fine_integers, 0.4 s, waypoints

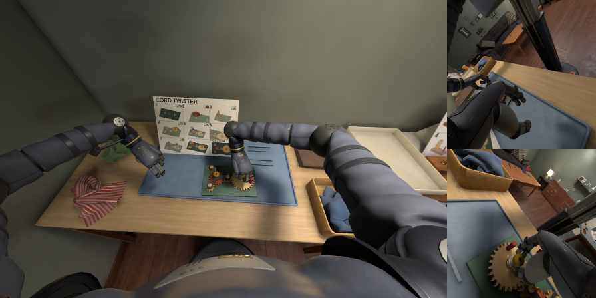R 435 -137 77, -1 1 -100, -96 -28 0, 21, tips 15 29 124, 24 65 126, 7 65 125, -10 40 65, -21 39 58. L 460 240 145, 0 0 -100, 64 77 0, 38, tips 15 -21 124, 24 -73 126, 6 -74 125, -10 -41 66, -21 -39 60. Camera 124 -9 692, 60 -7 -79, -12 -99 0
43476,-13737,7698,-25153,18772,140,2123,1505,2879,12367,2390,6532,12553,662,6473,12512,-974,4005,6506,-2120,3943,5846,45982,24022,14467,-10696,-29482,-10,3780,1465,-2063,12413,2388,-7305,12553,595,-7381,12523,-981,-4067,6581,-2106,-3929,5957

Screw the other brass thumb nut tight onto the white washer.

43505,-13747,7674,-20787,23515,91,438,1707,4785,11788,2215,5327,12155,554,5466,12128,-972,4002,6098,-2087,3947,5488,45988,24016,14469,-10696,-29481,-10,3816,1501,-2104,12413,2346,-7344,12478,592,-7376,12527,-983,-4066,6527,-2170,-3939,5912
